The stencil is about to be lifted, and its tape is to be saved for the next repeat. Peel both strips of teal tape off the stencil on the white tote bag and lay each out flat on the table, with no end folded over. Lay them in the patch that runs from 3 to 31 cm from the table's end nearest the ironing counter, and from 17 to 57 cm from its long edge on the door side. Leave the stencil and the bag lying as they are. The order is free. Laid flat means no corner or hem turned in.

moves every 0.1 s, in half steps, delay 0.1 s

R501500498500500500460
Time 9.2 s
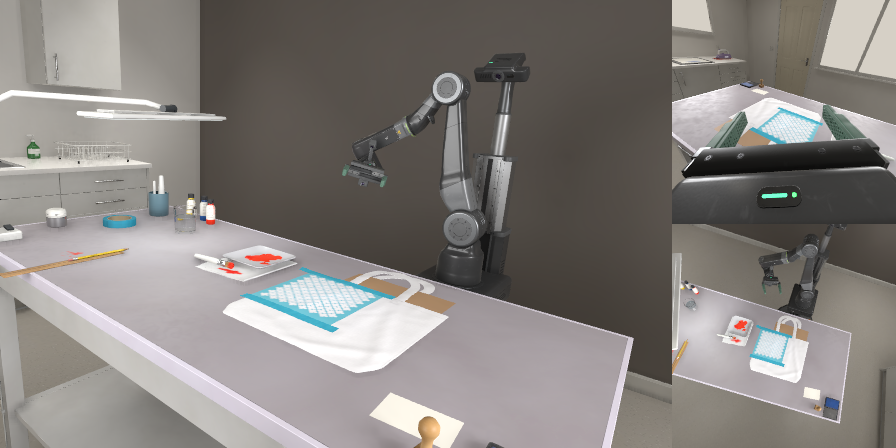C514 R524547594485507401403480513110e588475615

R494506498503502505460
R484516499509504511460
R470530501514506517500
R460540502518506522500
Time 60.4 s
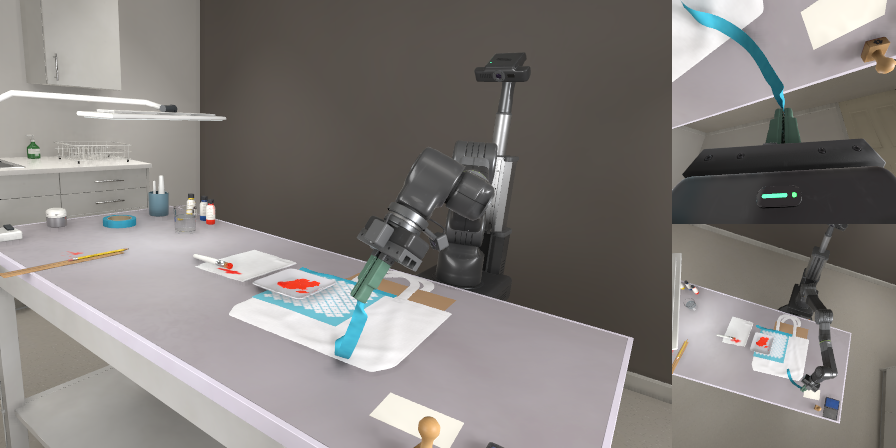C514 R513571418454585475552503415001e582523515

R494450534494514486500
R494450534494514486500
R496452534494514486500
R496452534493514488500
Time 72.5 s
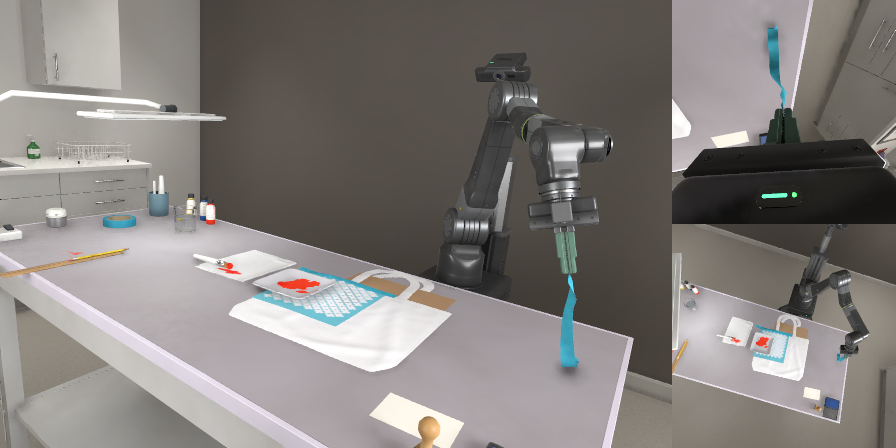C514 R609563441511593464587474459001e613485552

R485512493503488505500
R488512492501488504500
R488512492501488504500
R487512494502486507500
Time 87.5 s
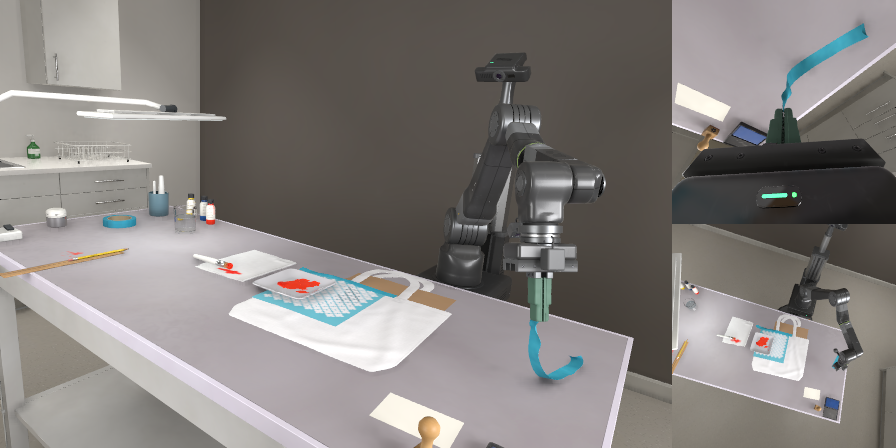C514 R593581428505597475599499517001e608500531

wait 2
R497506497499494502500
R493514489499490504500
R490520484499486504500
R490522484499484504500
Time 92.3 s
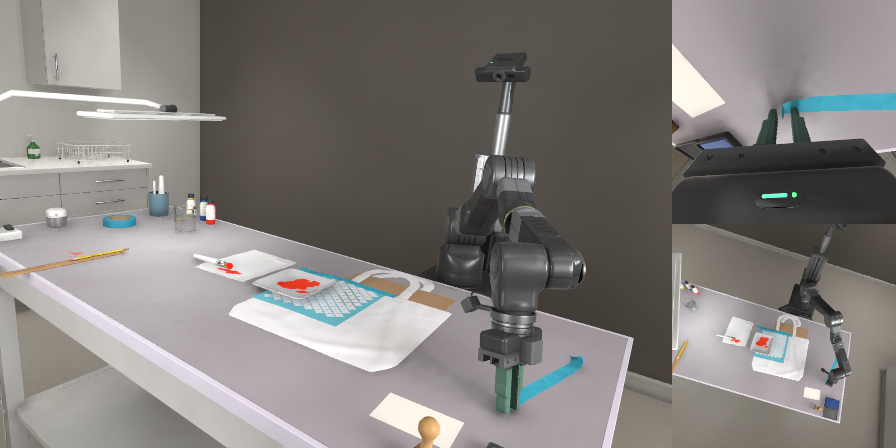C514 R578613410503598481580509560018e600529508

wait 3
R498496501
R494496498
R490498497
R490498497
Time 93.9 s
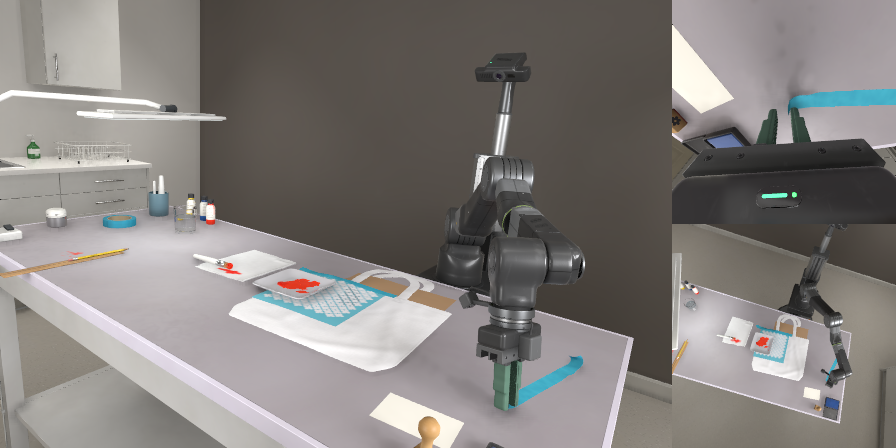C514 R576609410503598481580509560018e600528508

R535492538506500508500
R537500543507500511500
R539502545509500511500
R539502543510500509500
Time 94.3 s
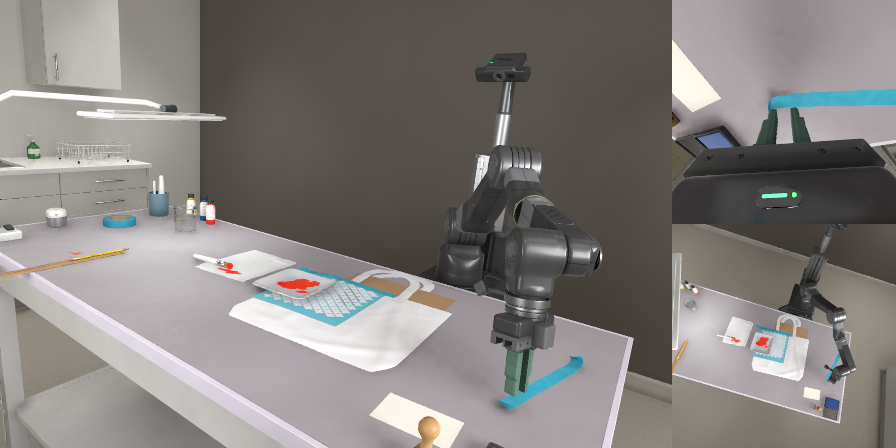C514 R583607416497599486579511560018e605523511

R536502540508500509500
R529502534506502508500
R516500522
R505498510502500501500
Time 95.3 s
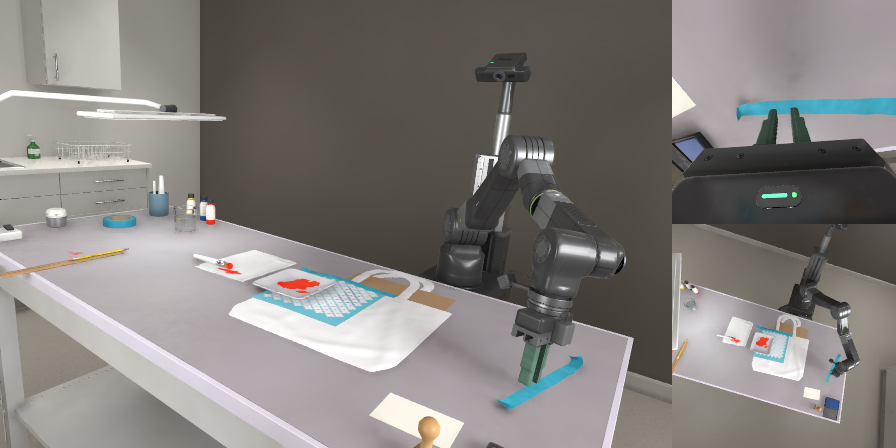C514 R591608425490599492579512560018e611517515

hold
hold
R491504495500500500482
R485512489
R488520492
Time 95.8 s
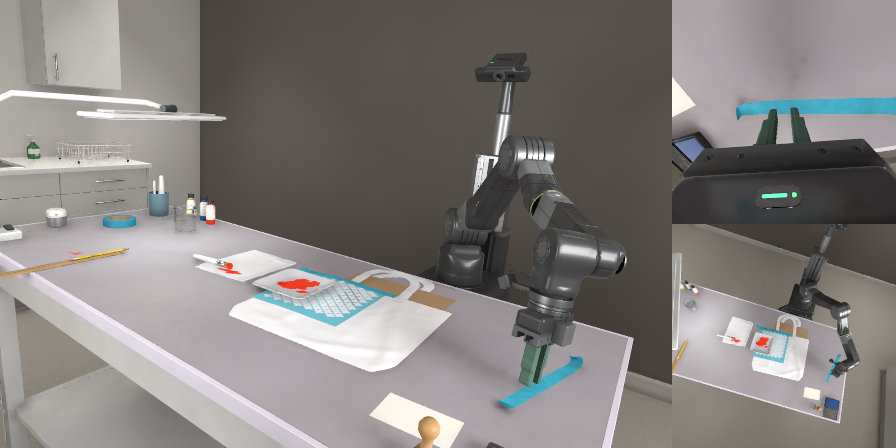C514 R590609424490599493579512560018e610519513

R496522501
R499512504
hold
R499498502
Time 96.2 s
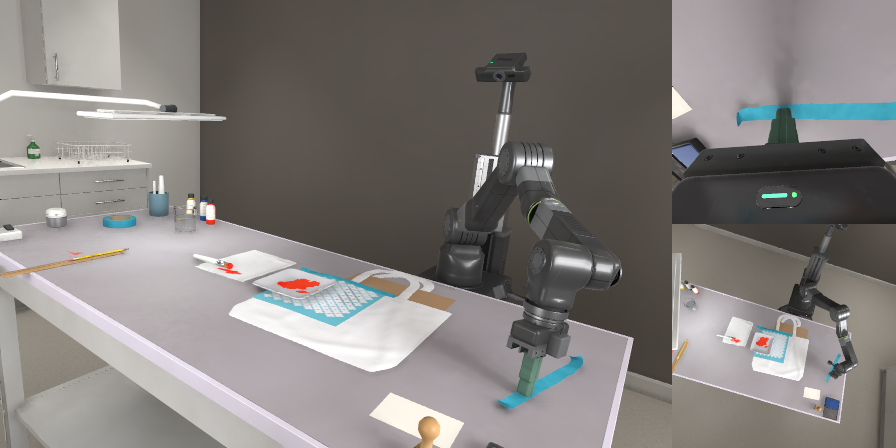C514 R589613423490599493579512560000e610521512

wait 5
R496498499
R488498492
R481500488
R477500487
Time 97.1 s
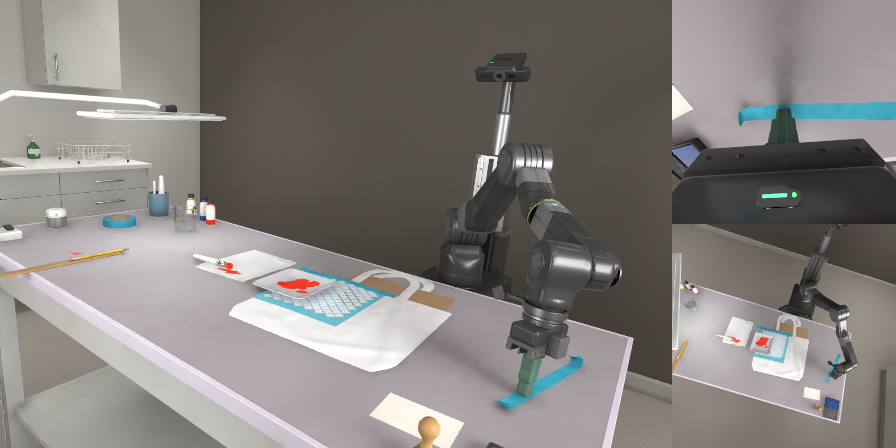C514 R588613421490599493579512560000e609523511

R479498487
R479498485
R481500486
R479500485
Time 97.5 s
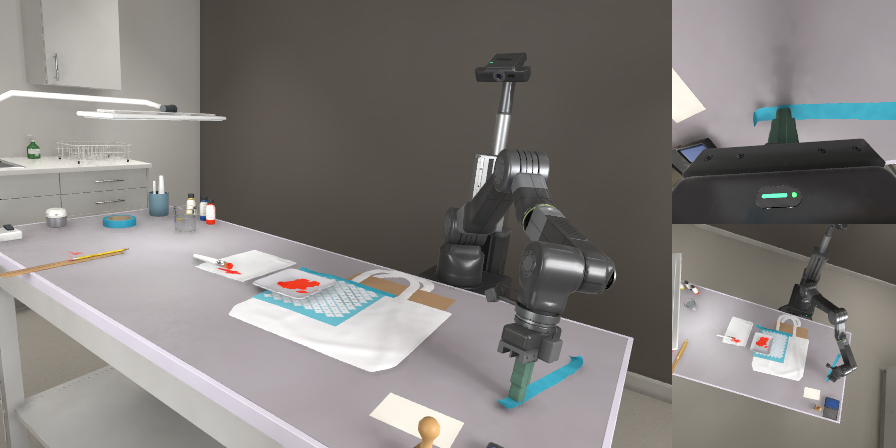C514 R584613418490599493579512560000e607526509

R479500485
R479500487
R479500485
R477500485
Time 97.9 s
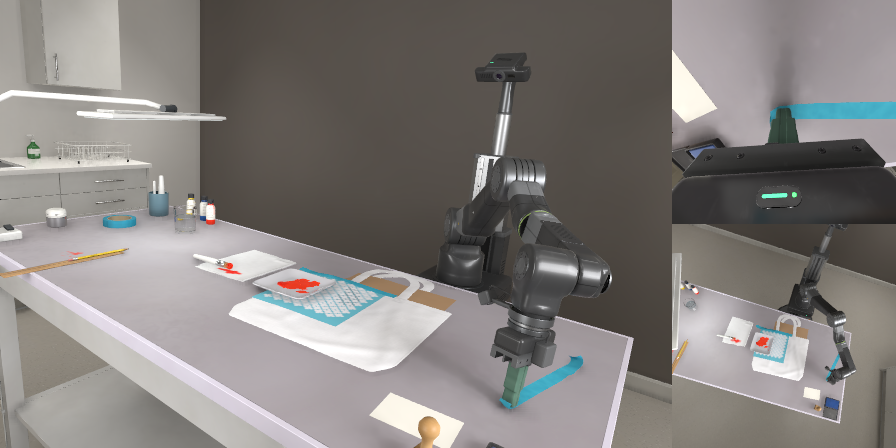C514 R579613415490599493579512560000e604532506

R479500485
R477500485
R477500485
R477500487
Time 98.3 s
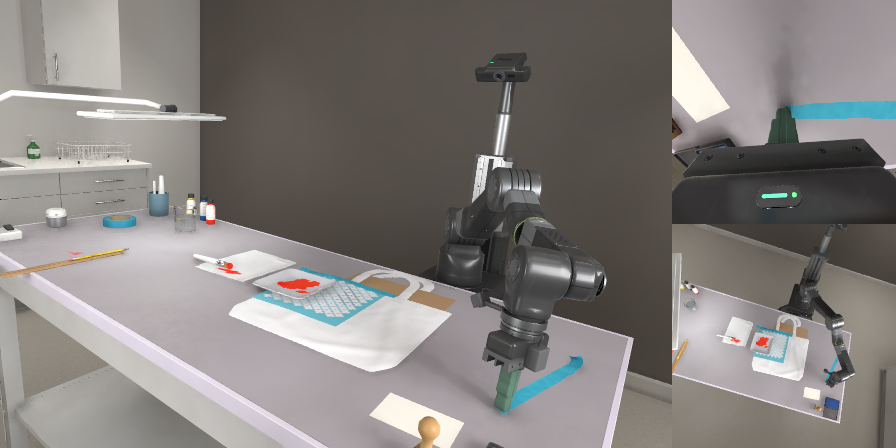C514 R575613412490599493579512560000e603536504

R479500485
R479498485
R485498489
hold
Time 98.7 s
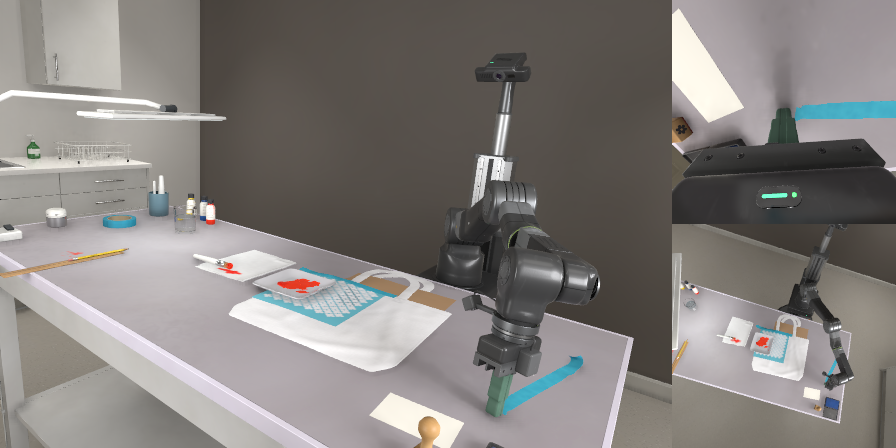C514 R570613408490599493579512560000e600545501

hold
hold
R502480507500500500500
R509466511502500499500
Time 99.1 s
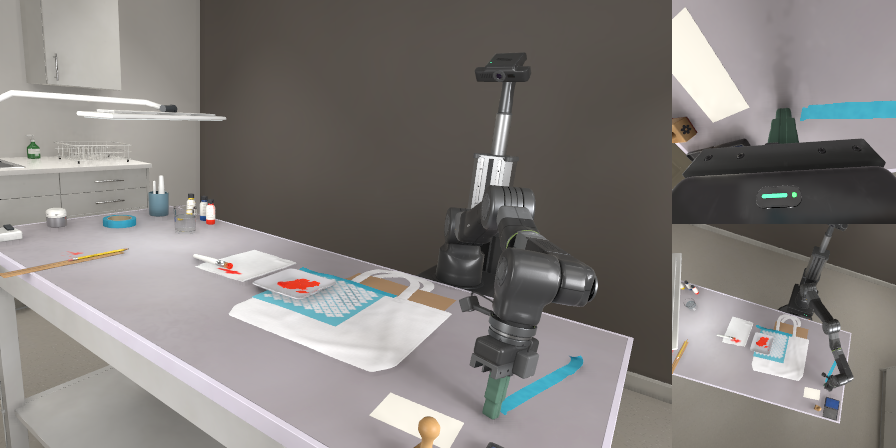C514 R570613407490599493579512560000e600545501

R526468525503500497500
R541484537504500493500
R549490546507500492500
R551494547507500492500
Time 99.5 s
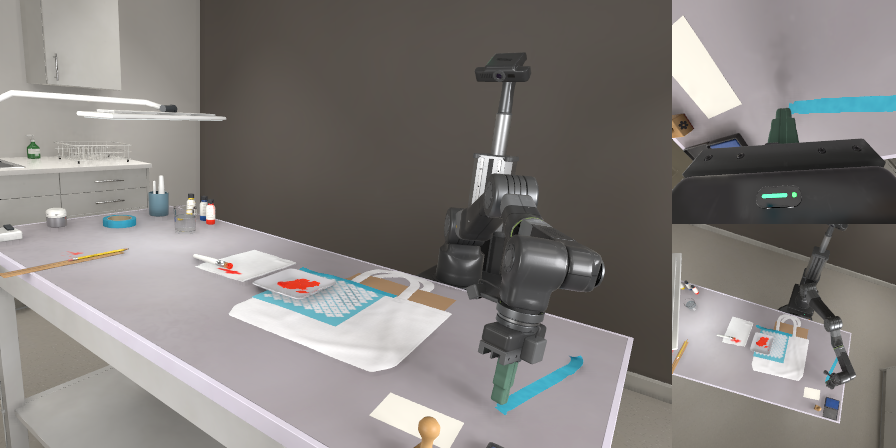C514 R575609411493600495579509561000e602537504

R549496544507500492500
R541494537506500494500
R524496524504500495500
hold
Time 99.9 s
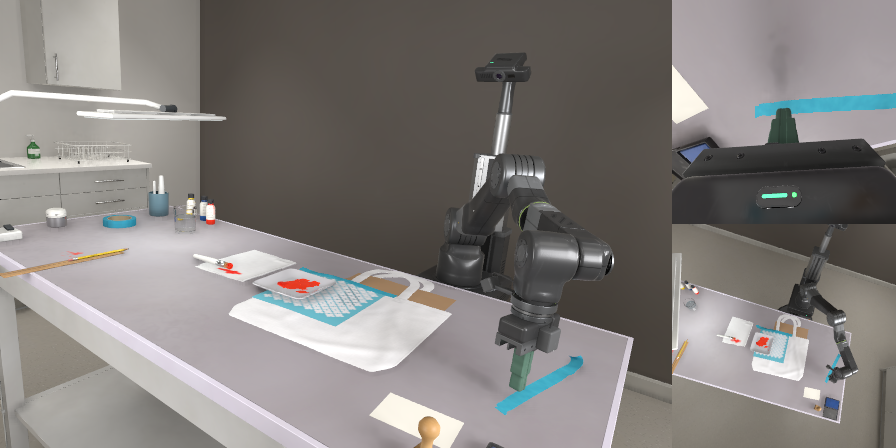C514 R586608420499600500579501561000e606526509

hold
hold
R520496517
R543496536
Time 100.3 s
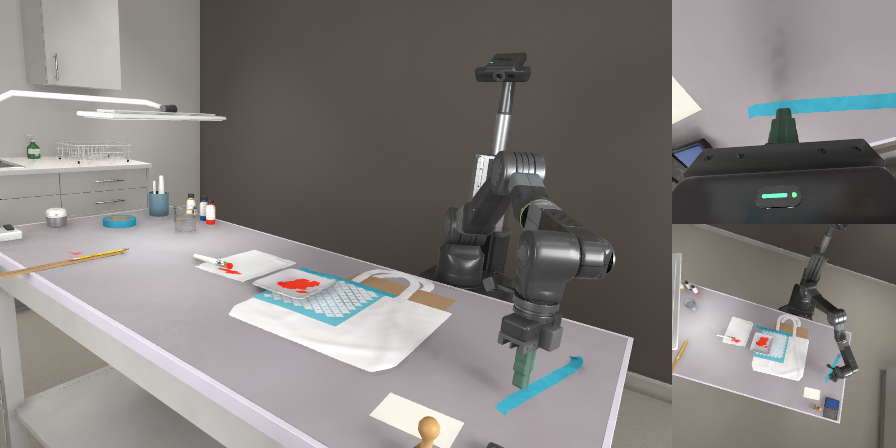C514 R586608421500600500579500561000e606526509

R563494553
R573496562
R578496566
R574498560
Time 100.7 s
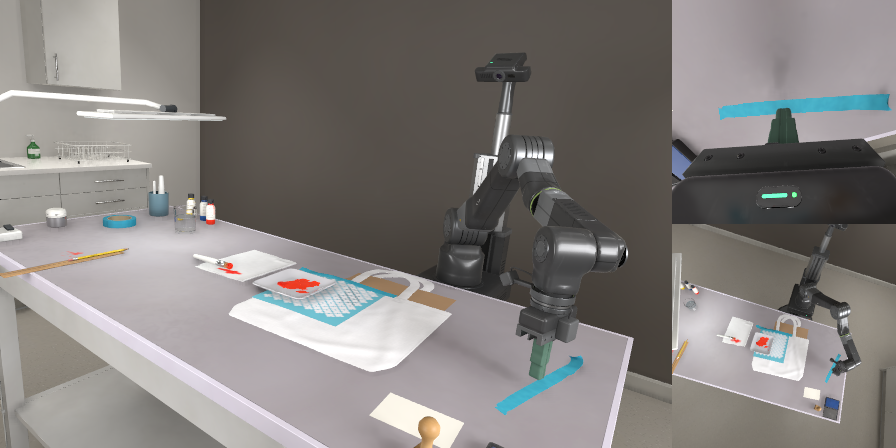C514 R601608432500600500579500561000e614513518

R557506547
R536516532
R518524518
R506526508
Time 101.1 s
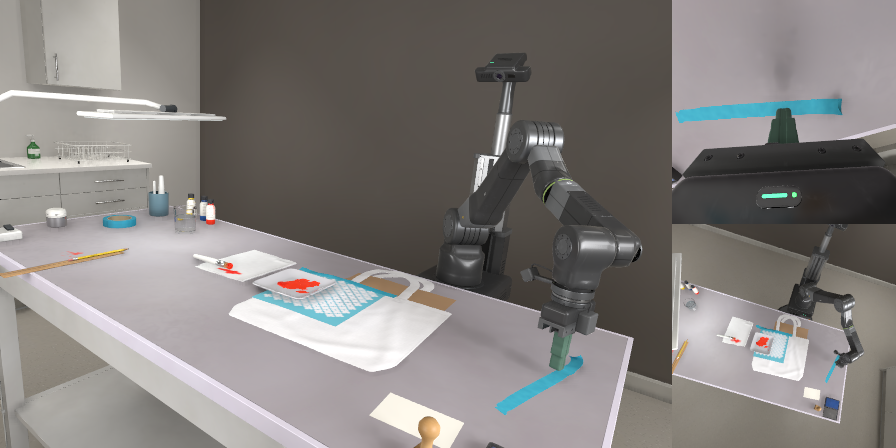C514 R611609440500600500579500561000e618509522

R501516504
hold
hold
hold
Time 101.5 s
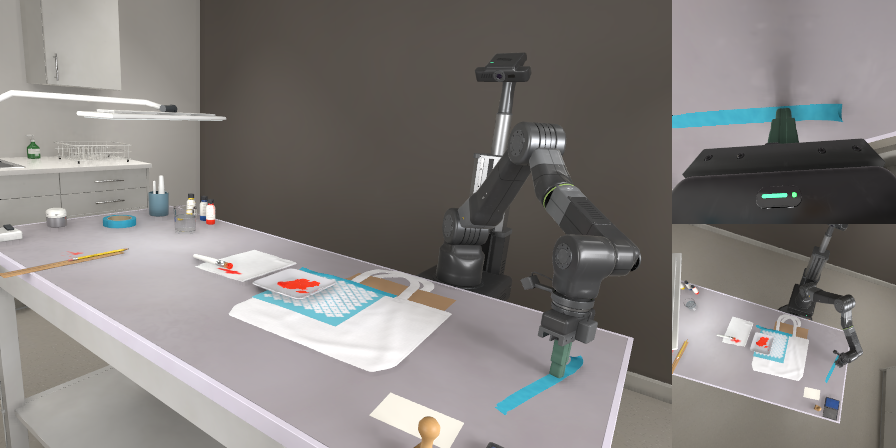C514 R612613440500600500579500561000e619509521

R499498502
hold
R501500502
R509500511
R519498518
R525498522
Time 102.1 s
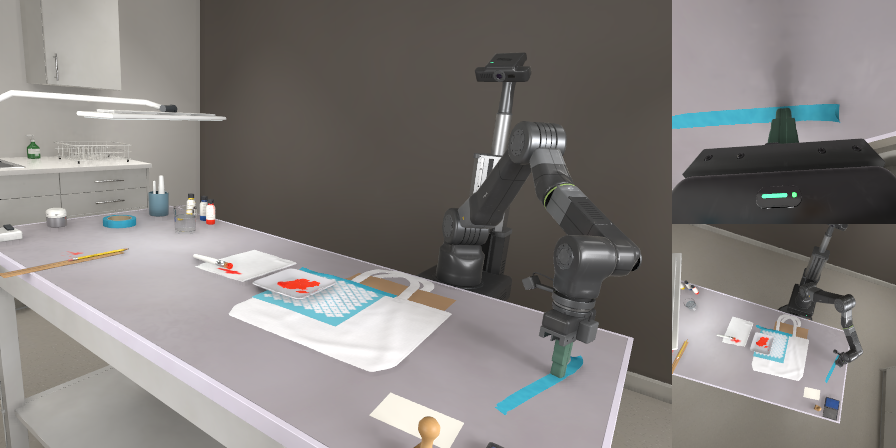C514 R613613441500600500579500561000e619509522

R527500523
R527500523
R525496522
R522498523
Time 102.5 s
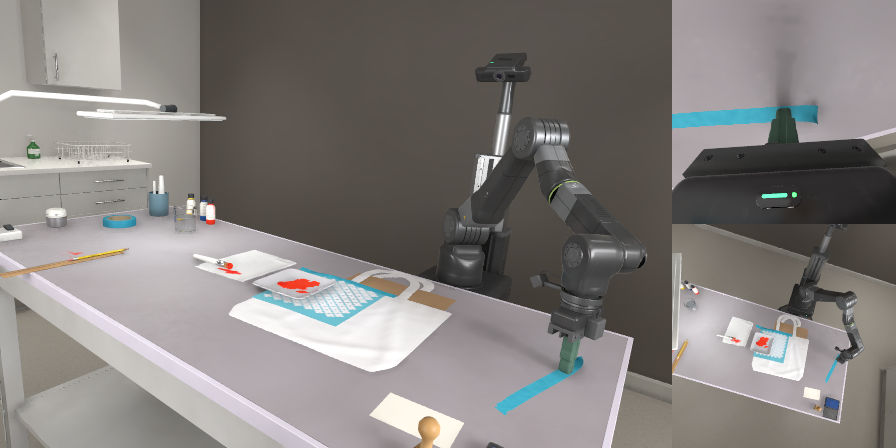C514 R620613446500600500579500561000e623506525

R524500524
R527500523
R527498523
R525500522
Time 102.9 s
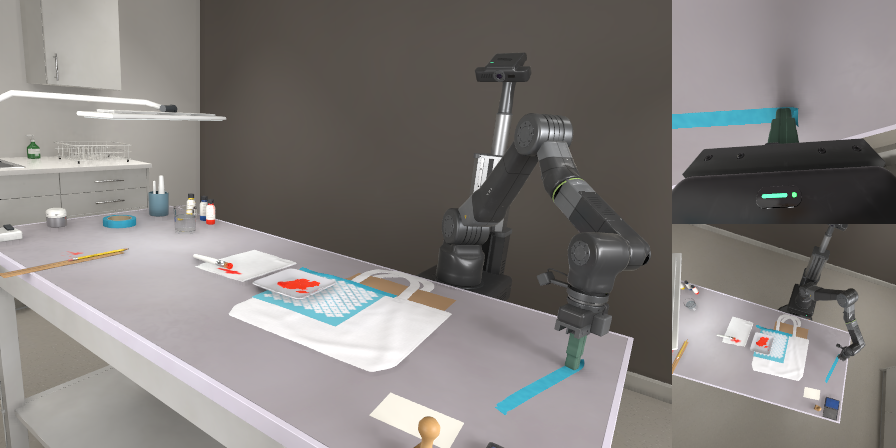C514 R625614450500600500579500561000e625504528

R525500522
R526500525
R528500525
R526500525
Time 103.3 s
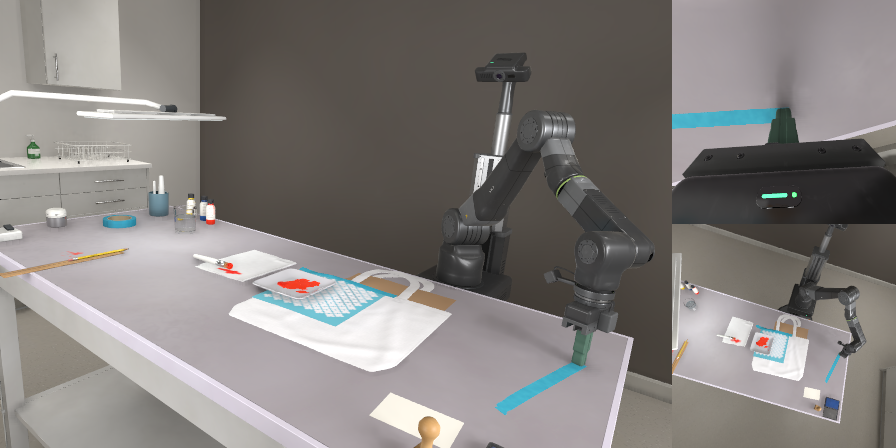C514 R631614455500600500579500561000e628502531

R523500522
R514500515
hold
R499498502
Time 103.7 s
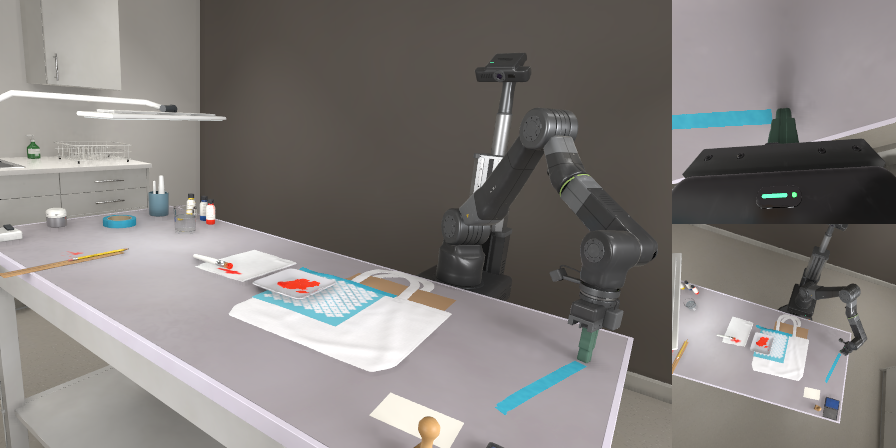C514 R634614457500600500579500561000e630501532

hold
R499494502
R497478503
R493460502
R478452504
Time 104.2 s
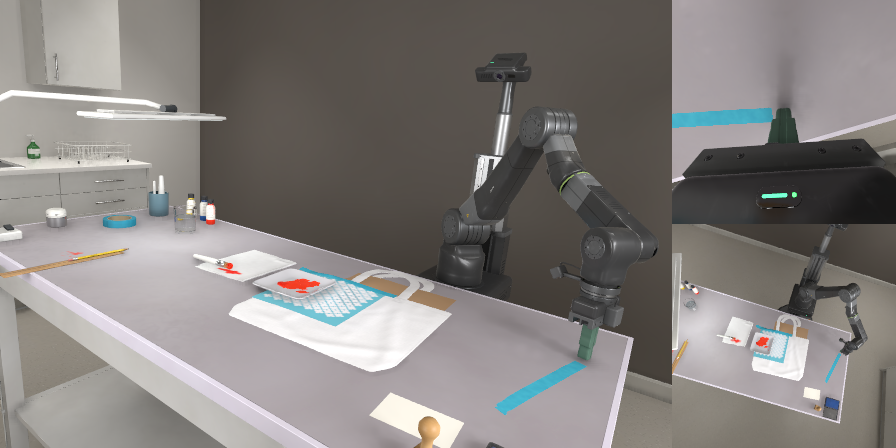C514 R634610457500600500579500561000e629499534

R462456507
R455464509
R458472508
R475484505
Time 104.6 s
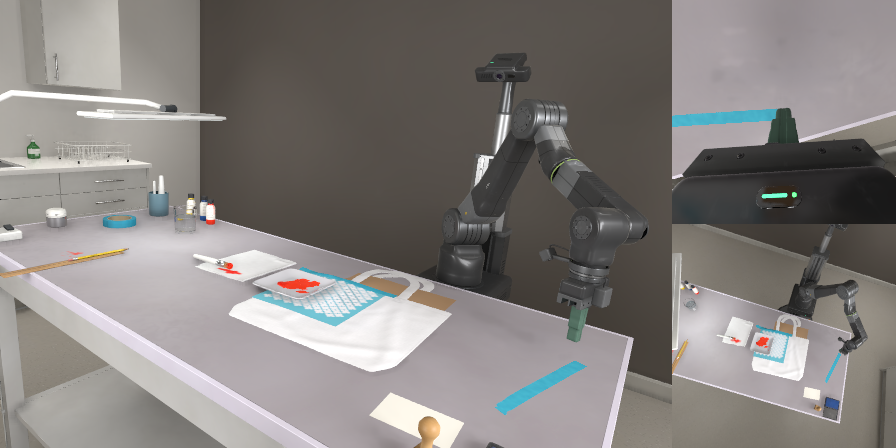C514 R626603459500600500579500561000e625496537

hold
R499498504
hold
hold
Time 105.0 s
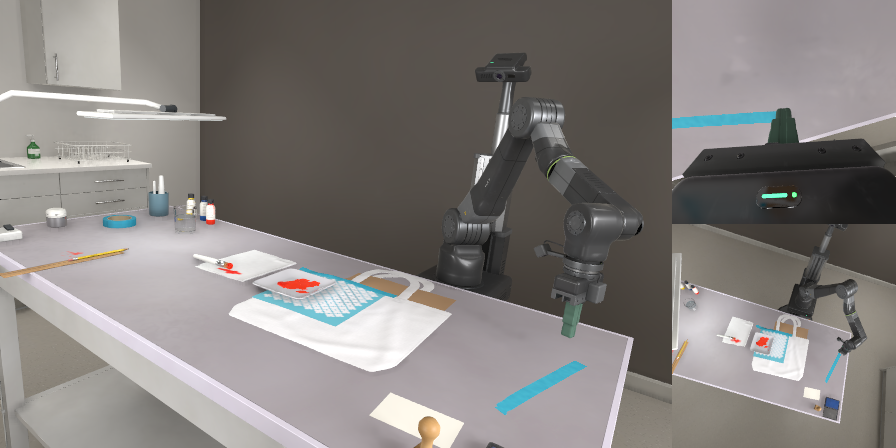C514 R624601459500600500579500561000e623495538

hold
R481492509494508500536
R457484516485514500500
R437476523480520498500
R425474527475524499500
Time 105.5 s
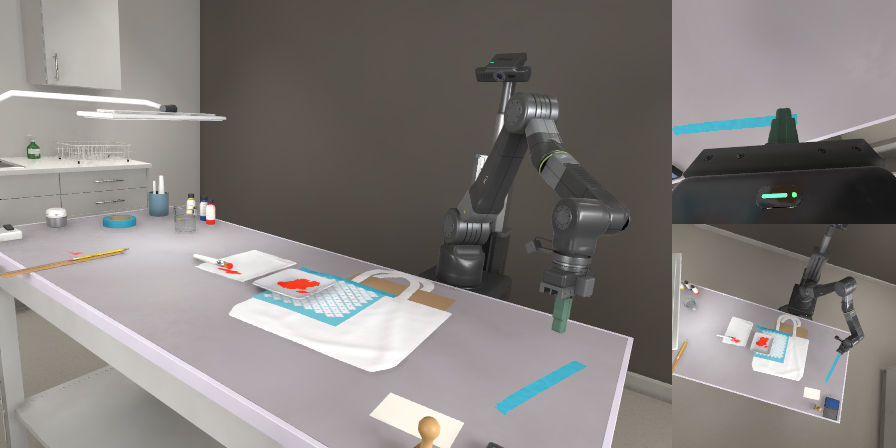C514 R616599462500600491585505553006e619490544

R420472528475526501500
R418470529475526501500
R416470529473528498500
R415470531473528498500
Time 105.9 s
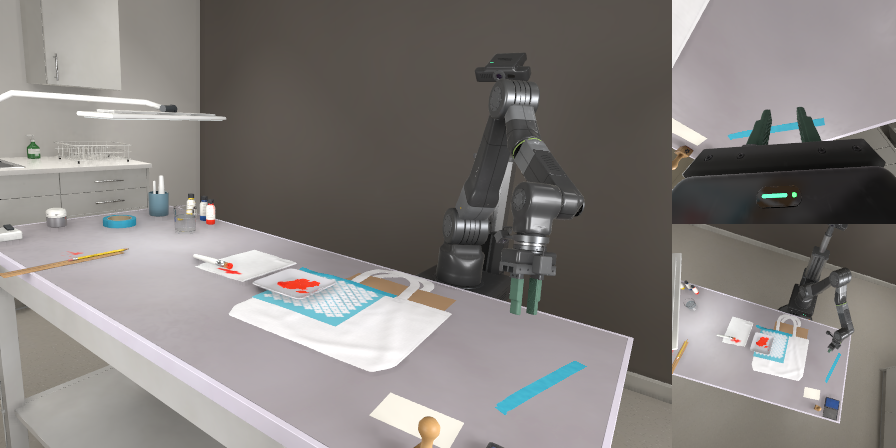C514 R599593468497596473593513533036e612482558

R412470534475528501500
R409472539477528501500
R404478546480528502500
R403484552485530502500
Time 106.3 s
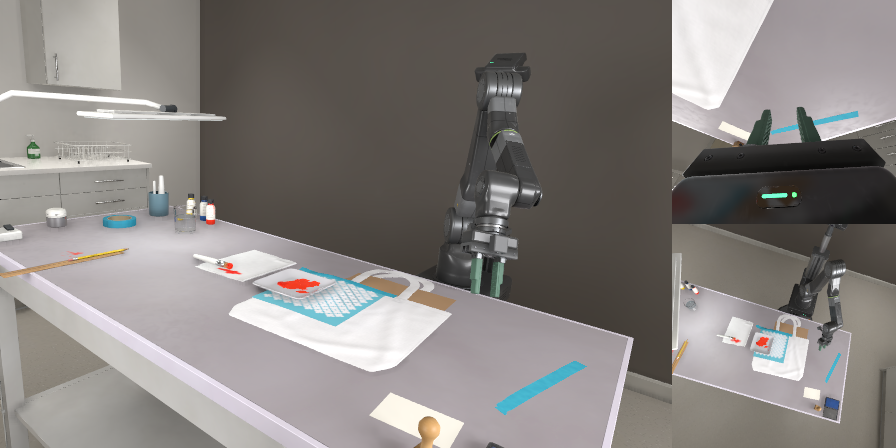C514 R582588475490591459598517514036e608478567

R402486554489530503500
R402488556489530503500
R403490556489530501500
R403488556491530502500
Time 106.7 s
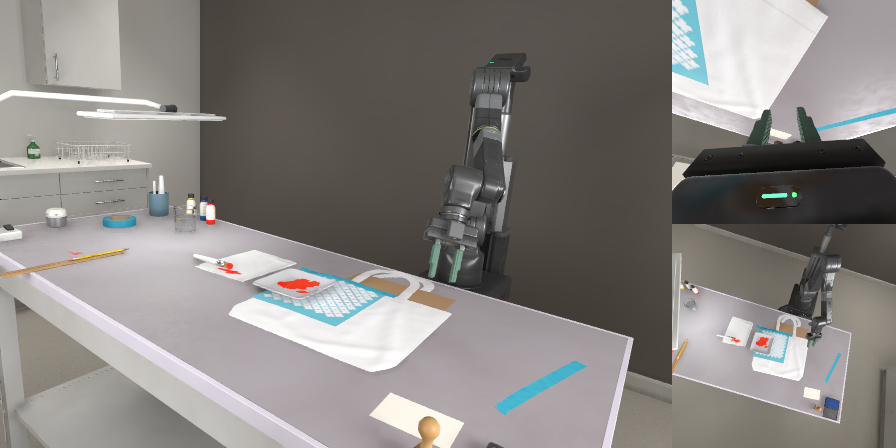C514 R559585488479586454598518487036e603475578

R403488556491530503500
R403490558491530502500
R406494563494530498500
R408498568497532495500
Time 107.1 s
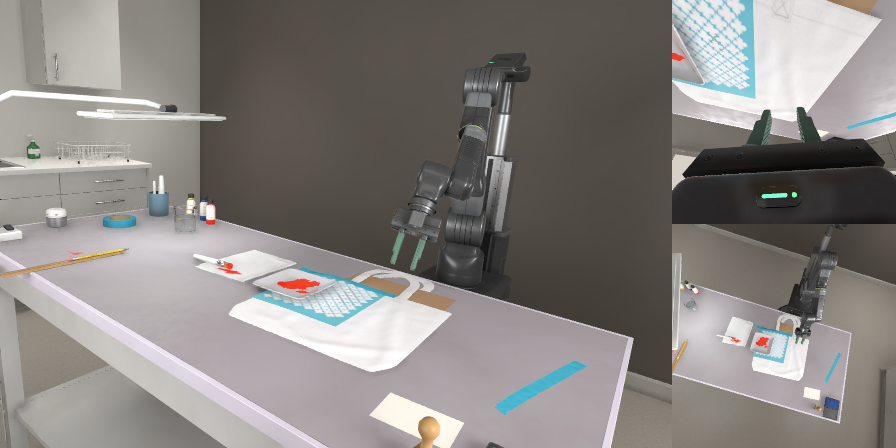C514 R539583501469583455592516466036e600475583

R413502572503534490500
R419506574506534487500
R423510575508534486500
R425510575508534486500
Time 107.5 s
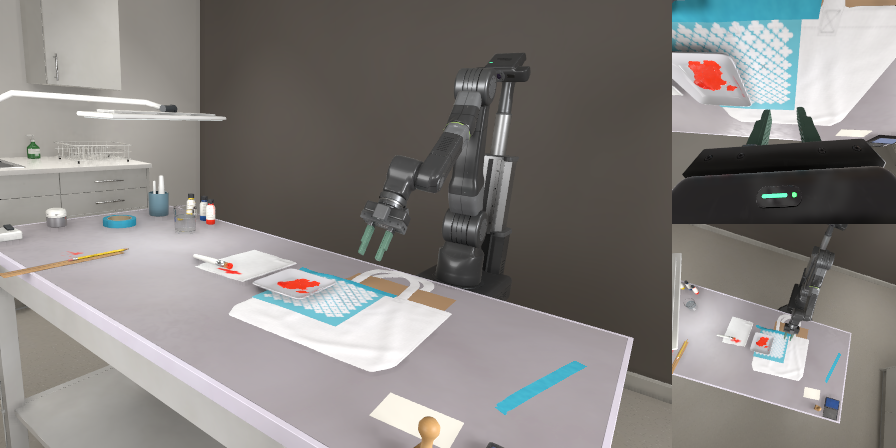C514 R522584517466587465582509444036e596475584

R425510575508534486500
R425510575509534484500
R427512576507534483500
R429512575507534483500
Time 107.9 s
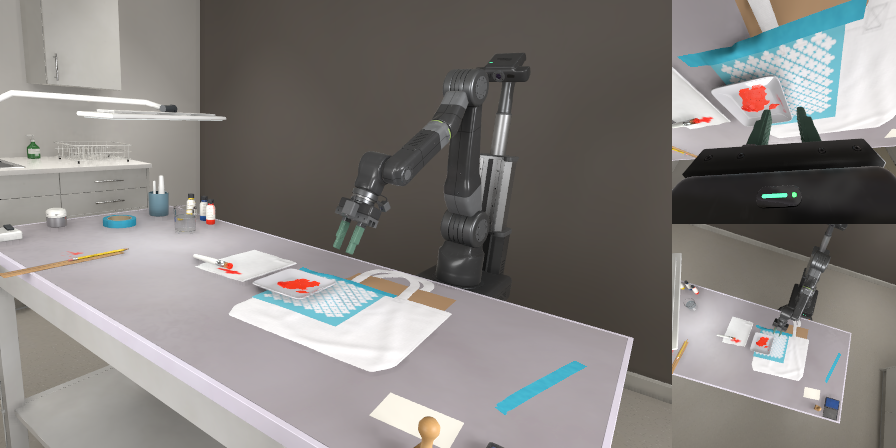C514 R506587534470592477567503426036e588476583

R438514567508530486500
R447516559508524486500
R457520552508522486500
R463520547507520485500
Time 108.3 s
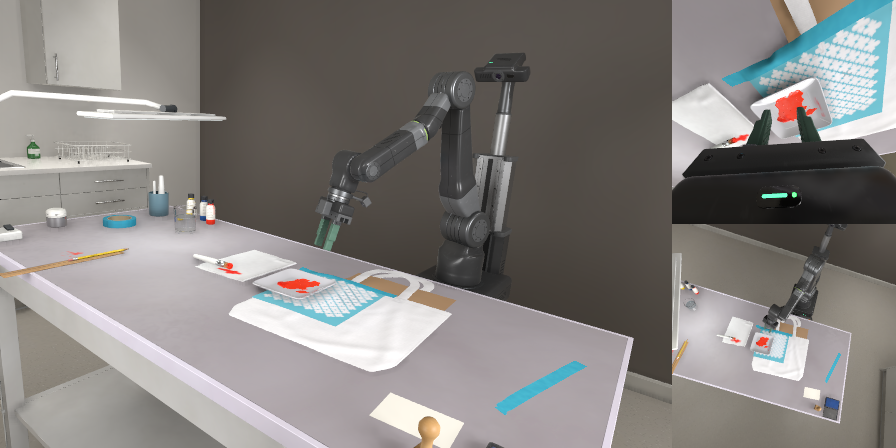C514 R494590547477596487551501414036e578479581

R466522544507516485500
R468524545507516483500
R468524545507516483500
R468524545507516485500
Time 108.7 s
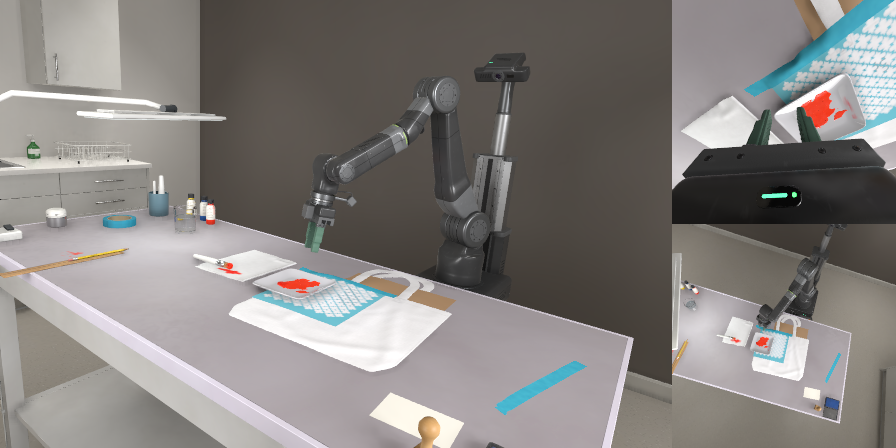C514 R487596557488599494540499408036e567484580

R470528543507516485500
R471534541507514485500
R477536535506512487500
R484536526505510491500
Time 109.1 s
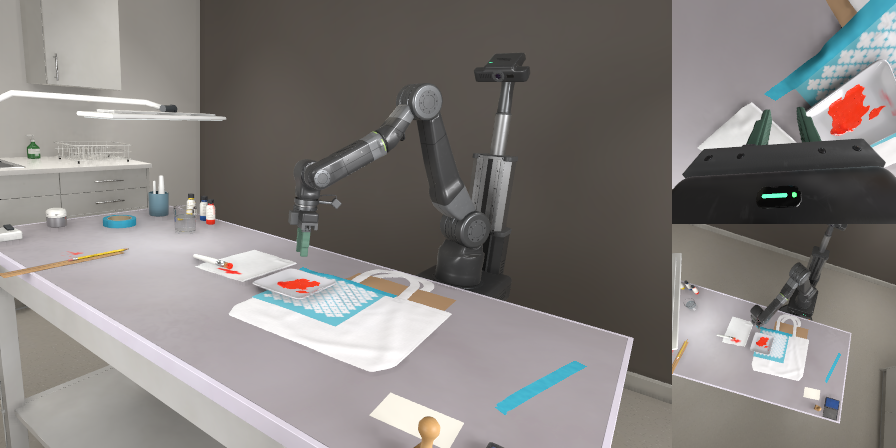C514 R480603565498600499530499405036e555490580

R492536514
R499534504
R504520501
R504506501
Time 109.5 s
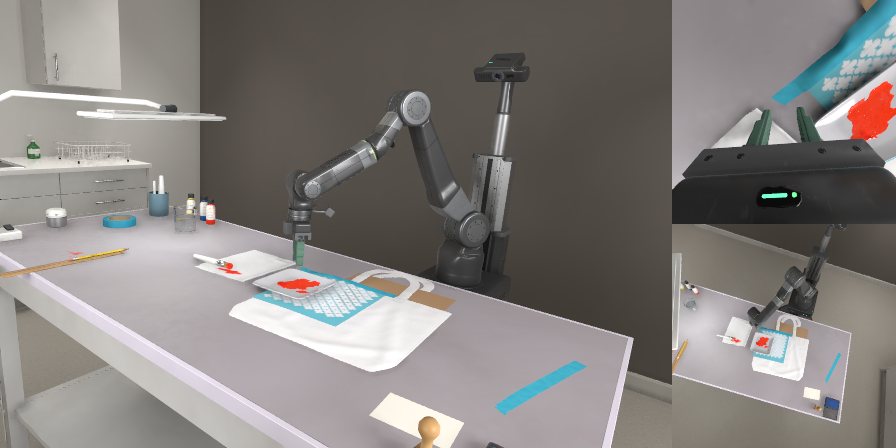C514 R479610567500600500528500404036e551493579

hold
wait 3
R504498499
R505498497
hold
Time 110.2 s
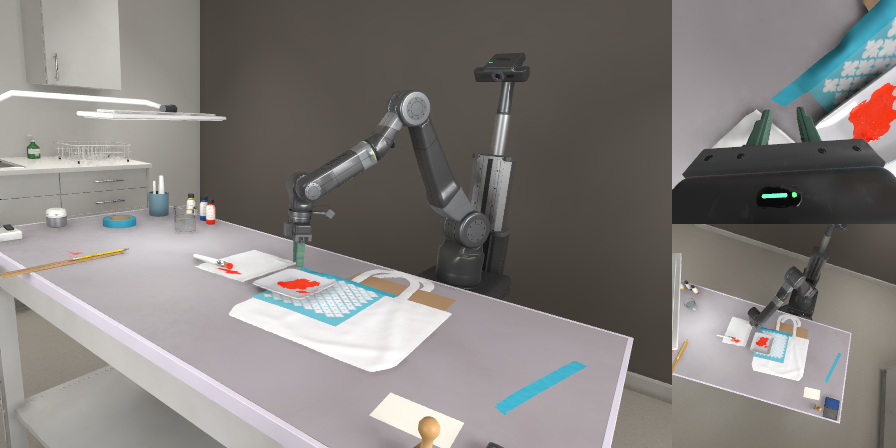C514 R479610567500600500528500404036e551493579

hold
hold
R506504500
R508510500
R508514500502500501500
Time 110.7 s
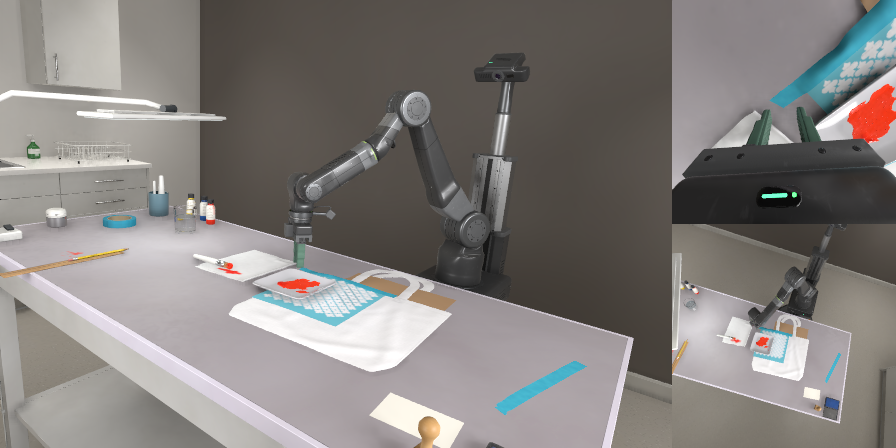C514 R480611567500600500528500404036e550493578

R506512500
R504506499
R504500501
hold
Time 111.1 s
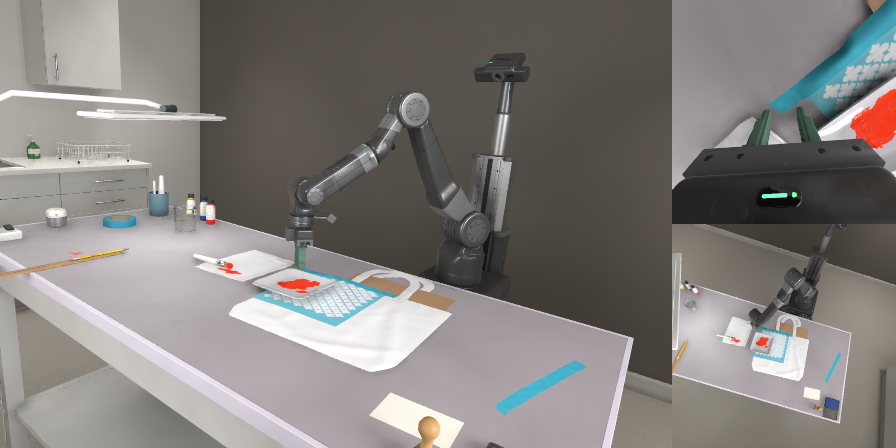C514 R480613567500600501528501404036e550494578

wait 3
R502500501
R502502501
R502502501
R504502501
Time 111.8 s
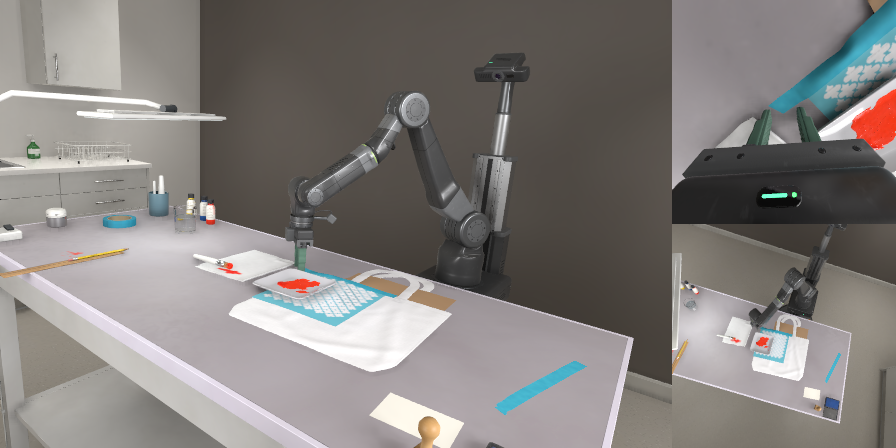C514 R480614567500600501528501404036e549494578

R504502501
R502502501
R502502501
R502504501
R502506501
R502498501
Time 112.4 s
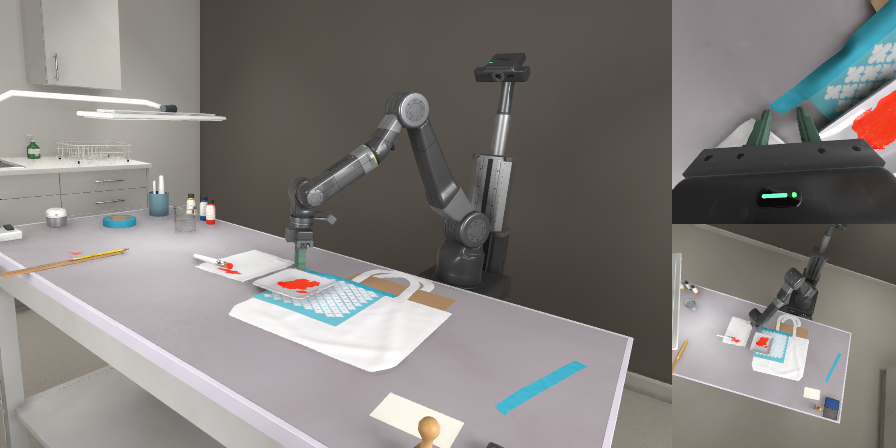C514 R480614567500600500528500404036e549494578

hold
hold
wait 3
R504500499500500500464
R504502499
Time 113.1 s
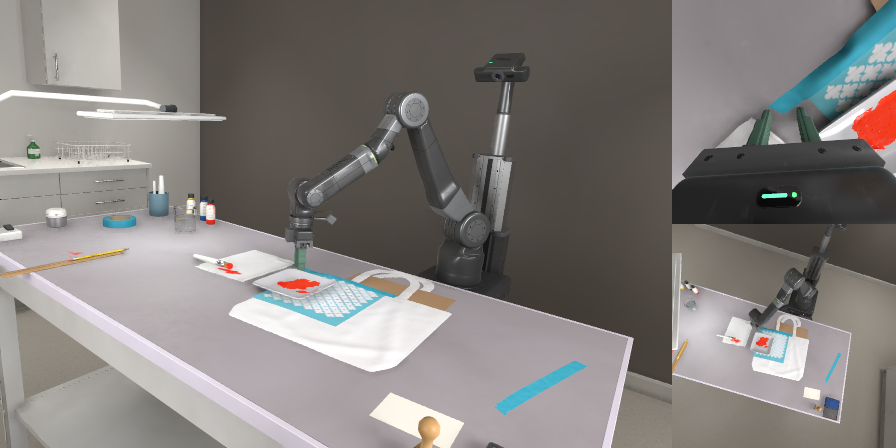C514 R480614567500600500528500404036e549494578

hold
hold
hold
hold
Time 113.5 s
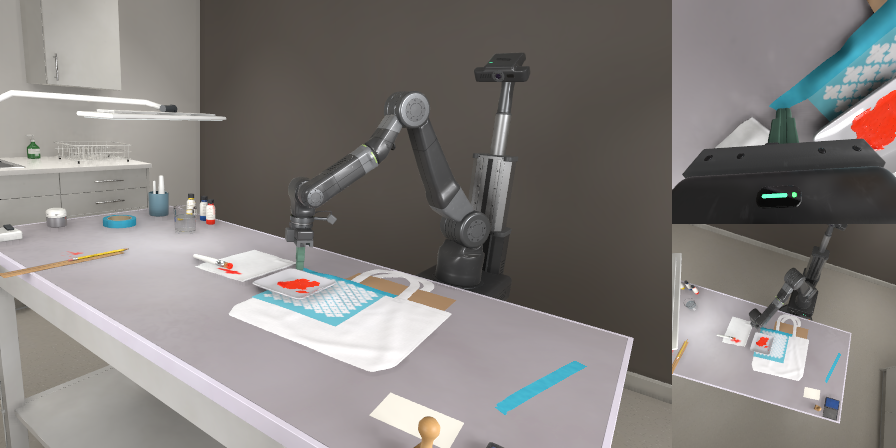C514 R481614567500600500528500404000e549494577

hold
hold
R501500502
R503496503
R504490501
R504488501
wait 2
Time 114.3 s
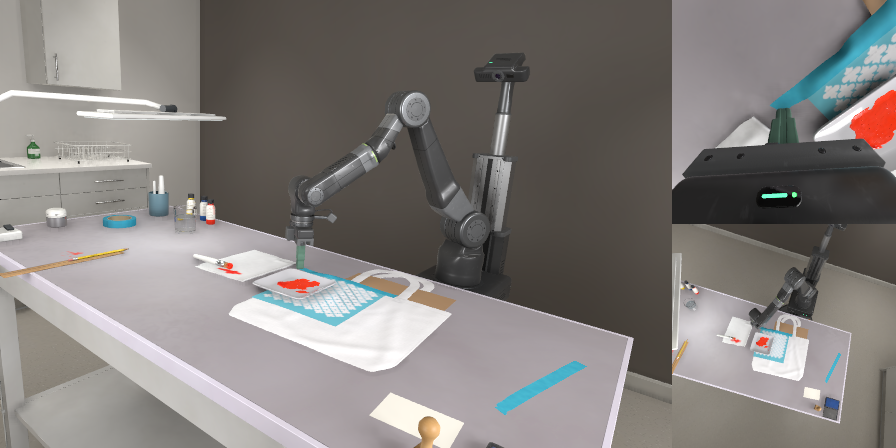C514 R481612567500600500528500404000e550493578

hold
R504494499
R507488498
R507488498
R509490498
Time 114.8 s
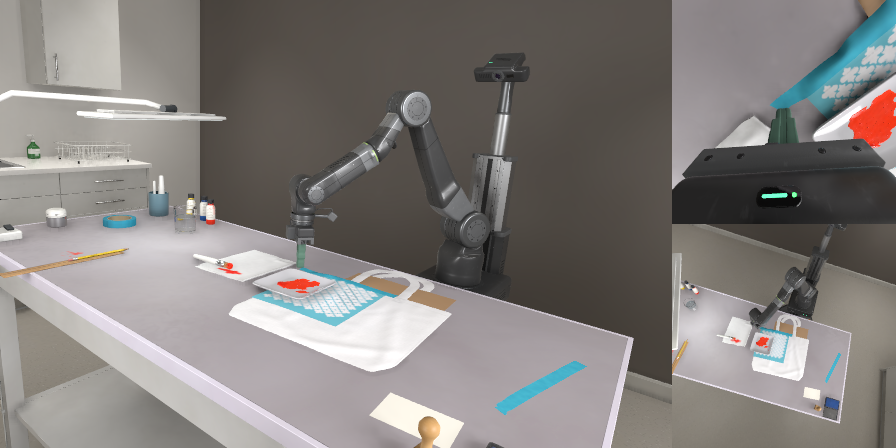C514 R481611567500600500528500404000e551492578

R509490497
R509488497
R509490497
R509492498
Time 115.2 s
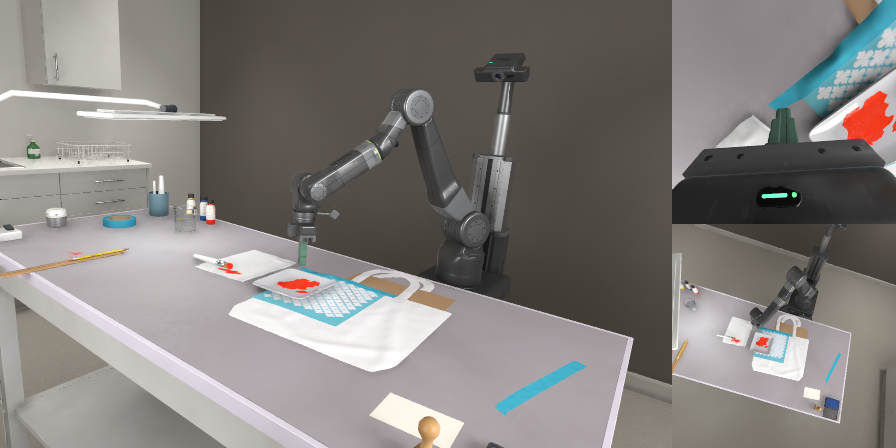C514 R482609566500600501528500404000e553492578

hold
hold
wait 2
R504498499500500500536
hold
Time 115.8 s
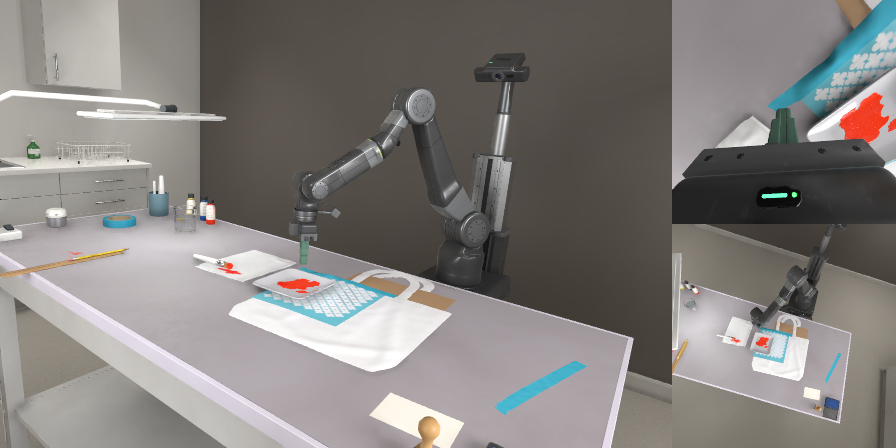C514 R483609566500600501528500404000e554491578

hold
R502498501
hold
hold
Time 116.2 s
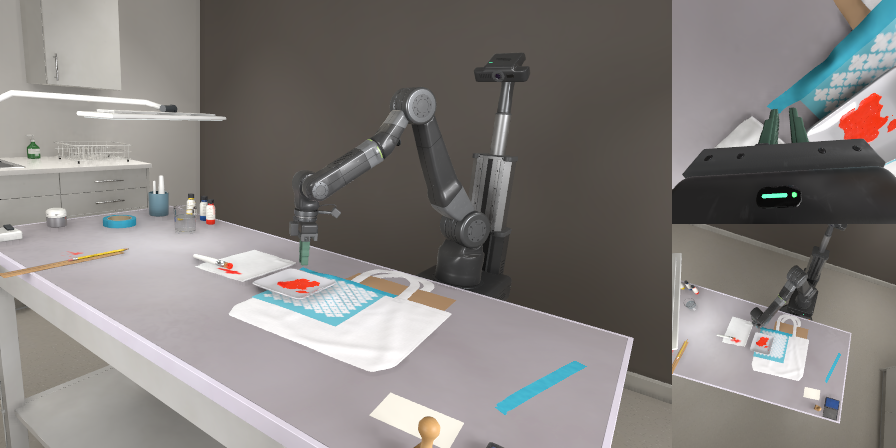C514 R483609565500600501528500404035e554491578

hold
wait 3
R505500506500486500514
R508500509498472499500
R510500509498466499500
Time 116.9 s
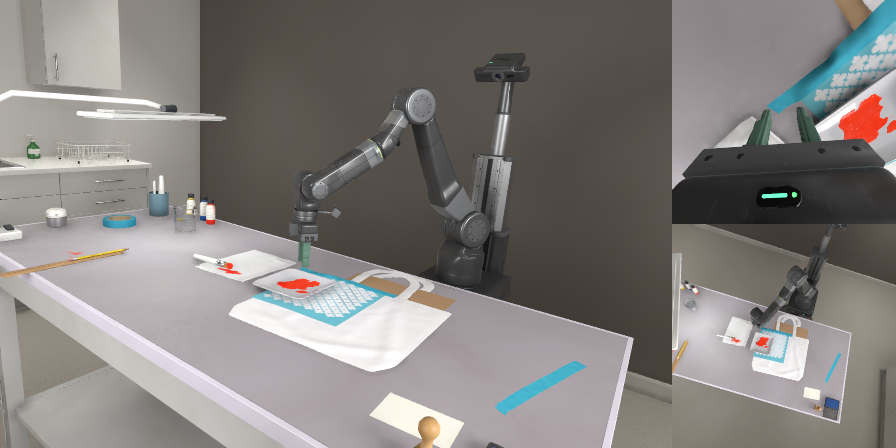C514 R483609566500600501532500405036e554491578

R510500509500464500500
R512502510500464500500
R512502510500466500500
R509500511498466499500
